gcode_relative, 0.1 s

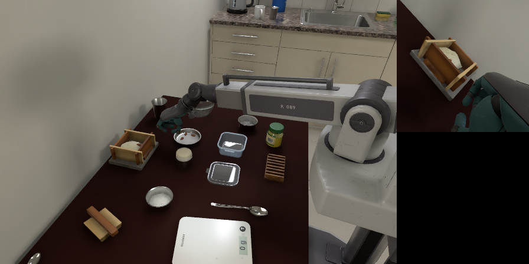R 707 -64 58, 8 2 -100, 94 33 8, 2, tips 18 32 104, 19 63 105, 6 36 87, -8 32 78, -18 32 71. Base. Camera 203 786 768, 32 -74 -58, -92 -40 0

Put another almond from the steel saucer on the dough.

G91 G1 X-4.3 Y-5.8 Z-1.9 A0.0 B0.2 C-4.3 S2.2
